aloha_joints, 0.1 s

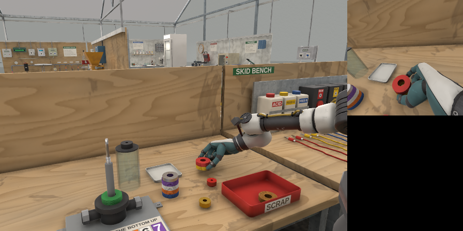R joints 4 51 61 102 -31 1, 466 -559 20, 47 57 -67, 77 -64 0, 29, tips 15 17 124, 15 78 126, 6 45 63, -10 42 56, -22 42 51. Torso joints 413. Base. Camera 227 232 413, 41 -88 -24, -91 -41 -1
[0.074, 0.891, 1.069, 1.773, -0.538, 0.024, 0.31, 0.015, 0.017, 0.124, 0.015, 0.078, 0.126, 0.006, 0.045, 0.063, -0.010, 0.042, 0.056, -0.022, 0.042, 0.051, 0.413, 0.000, 0.000, 0.000]

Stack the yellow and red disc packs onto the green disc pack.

[0.046, 0.896, 1.132, 1.716, -0.513, 0.108, 0.14, 0.016, 0.034, 0.121, 0.017, 0.060, 0.123, 0.006, 0.045, 0.063, -0.010, 0.041, 0.057, -0.021, 0.041, 0.051, 0.413, 0.000, 0.000, 0.000]
